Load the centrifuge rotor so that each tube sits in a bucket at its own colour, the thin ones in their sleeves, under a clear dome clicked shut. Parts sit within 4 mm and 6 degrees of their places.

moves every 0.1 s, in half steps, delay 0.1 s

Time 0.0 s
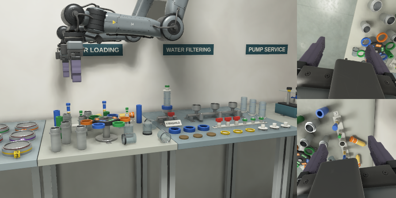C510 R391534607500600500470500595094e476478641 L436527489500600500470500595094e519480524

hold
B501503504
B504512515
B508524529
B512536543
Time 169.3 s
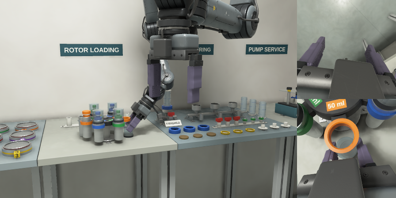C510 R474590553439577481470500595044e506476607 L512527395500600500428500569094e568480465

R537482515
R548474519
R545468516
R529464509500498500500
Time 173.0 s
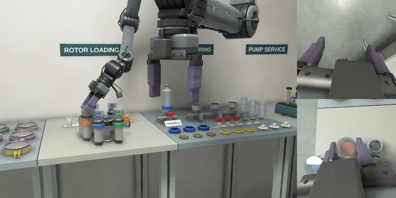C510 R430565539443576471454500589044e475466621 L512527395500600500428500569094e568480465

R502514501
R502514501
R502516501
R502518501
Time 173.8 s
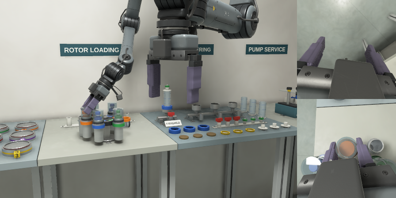C510 R430566538442576471454500589044e476467620 L512527395500600500428500569094e568480465

R502500501e488496502
hold
R502498501
hold
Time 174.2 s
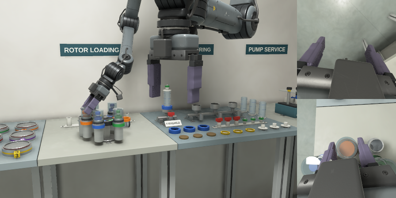C510 R430566538443577471454500589058e474466620 L512527395500600500428500569094e568480465

hold
hold
hold
R500478500
R500452500503500499500
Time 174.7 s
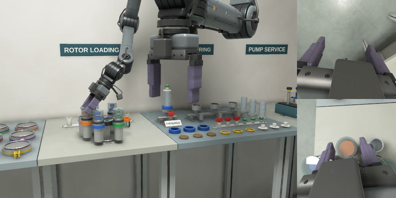C510 R430564538443577471454500589058e474465621 L513527394500600500428500569094e568480465

R506428496506500491500
R521418485507502481500
R546434465510504474500
R571462447515506469500
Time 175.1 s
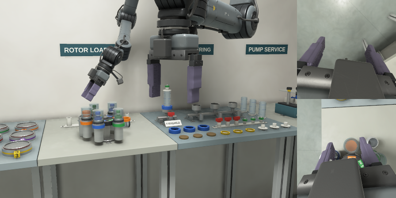C510 R435548535453585476456500590058e471460626 L512527395500600500428500569094e568480465

R584484435515506467500
R586496431515504467500
R588504432515504467500
R588506432515506467500
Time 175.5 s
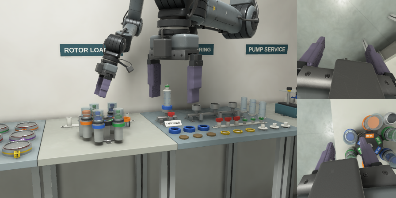C510 R454546520475596489460500591058e484473613 L512527395500600500428500569094e568480465

R585506433513506467500
R578510439512504470500
R560520457512504477500
R534524475509502484500
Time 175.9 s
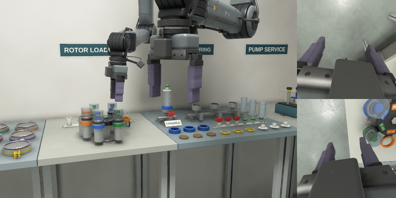C510 R471549507496600499463500593058e499481594 L513527394500600500428500569094e568480465

R515516489
hold
R499500502500502500500
hold
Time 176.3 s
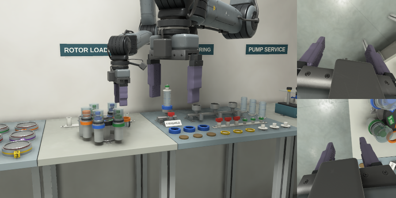C510 R473551506500600500464500593058e501482590 L512527395500600500428500569094e568480465

B500499499
B496494490
B489484473
B481474456
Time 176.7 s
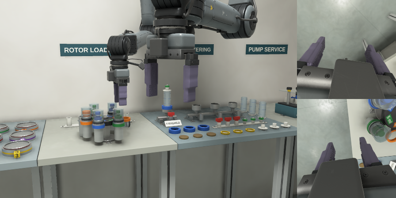C510 R471551511500600500467500595058e502482596 L507526399500600500430500572094e565480468

B476468445
B475467443
B478470448
B483476459
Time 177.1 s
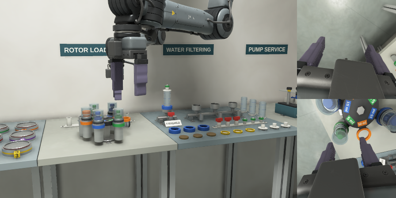C510 R465551543500600500484500599058e510482620 L481527426500600500443500582094e551480483

B490486476
hold
hold
hold
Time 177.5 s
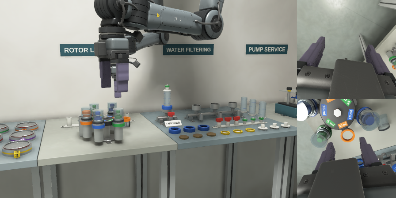C510 R465551550500600500488500599058e513482626 L476527432500600500447500585094e548480488

R499500504
hold
hold
R477502504500496500497
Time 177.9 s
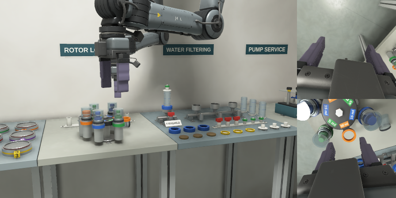C510 R465551550500600500488500599058e513482625 L476527432500600500447500585094e548480488

R451504509500492500500
R425508509500486500500
R409510513500482500500
R397510515500480500500
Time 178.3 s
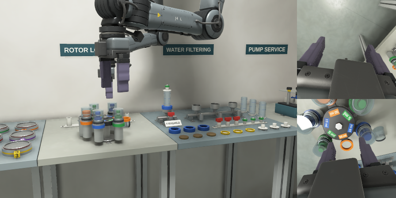C510 R450553552500600500478500598055e510483618 L476527433500600500447500585094e548480488

R396512517500480500500
R399518516500480500500
R408530515500480500500
R438556510499482502500
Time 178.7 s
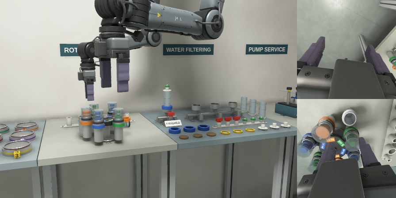C510 R427557556501600500463500593055e498484608 L476527433500600500447500585094e548480488

R472576506499484502500
R493570501500488500500
R497550501499494502500
R500524500499498502500
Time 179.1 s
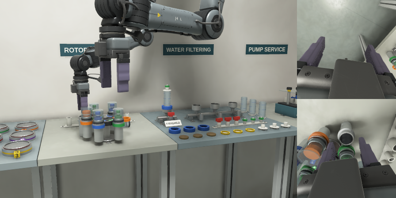C510 R423572557500600500454500589055e490483607 L476527432500600500447500585094e548480488

R504508501
hold
hold
R498518499
R496534499500498500477
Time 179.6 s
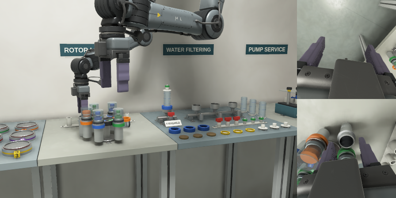C510 R424573557500600500454500589055e489483607 L476527433500600500447500585094e548480488

R496526499
R500512500
R500504500
R500502500
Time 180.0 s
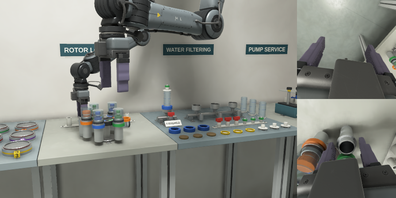C510 R423578556500600500453500589042e487483606 L476527433500600500447500585094e548480488

hold
hold
R500500500500500500493
hold
R500500500500500500504
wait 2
R500478500
R500452500
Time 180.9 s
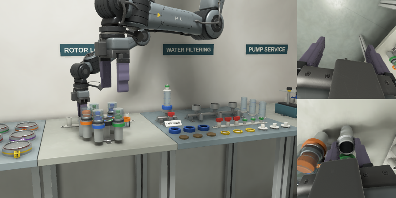C510 R423578556500600500453500589037e488483606 L476527433500600500447500585094e548480488

R500428500500502500500
R500408500
R500398500
R500396500
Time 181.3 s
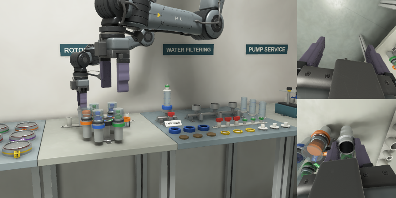C510 R423560556500600500454500589037e495484608 L476527433500600500447500585094e548480488

R509398499
R520404497
R550428494
R578456493
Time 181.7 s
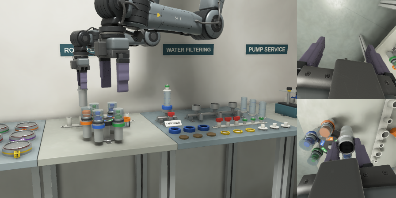C510 R426538556500600500454500589037e504484606 L476527433500600500447500585094e548480488

R598482492
R603496492
R603500490
R603502490
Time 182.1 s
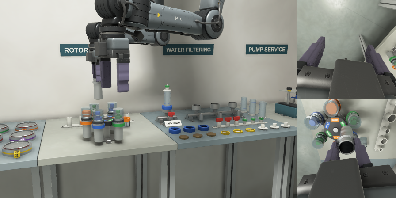C510 R448534554500600500454500589037e516483616 L476527433500600500447500585094e548480488

R599512490
R590526491
R563554493
R536576497
